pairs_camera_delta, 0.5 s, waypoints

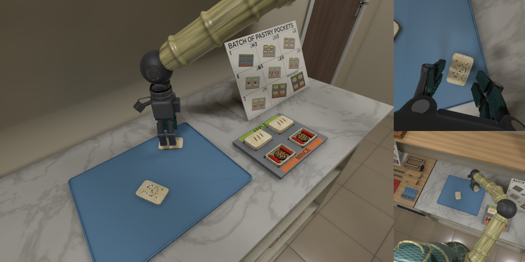R -94 8 683, 5 76 65, -1 -65 76, 68. Base. Camera 499, -6 -76 -65

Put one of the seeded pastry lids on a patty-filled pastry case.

position x=+1 y=+18 z=+17 rotation rx=+0.1 ry=+0.3 rz=+0.3 | base forward=+0 left=+0 turn_left=+0.0
